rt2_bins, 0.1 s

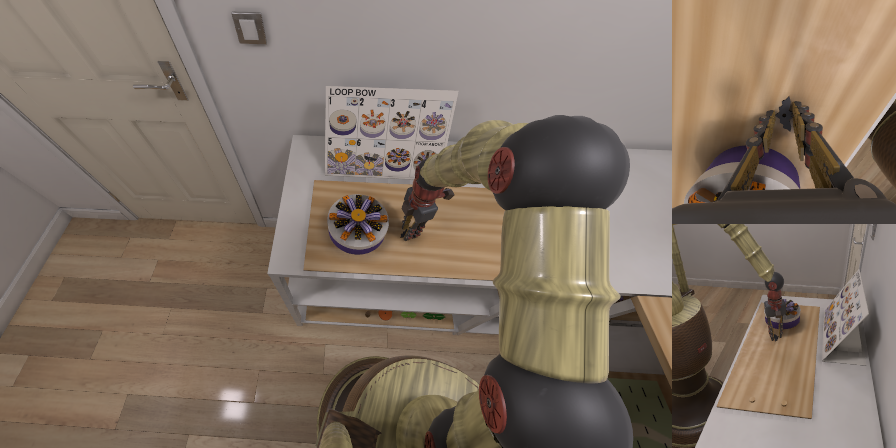R 552 152 29, 0 0 -100, -78 -63 0, 28. Base. Camera 40 216 851, 47 17 -86, 34 -94 0

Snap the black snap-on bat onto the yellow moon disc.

0 128 129 136 128 129 124 212 128 128 128
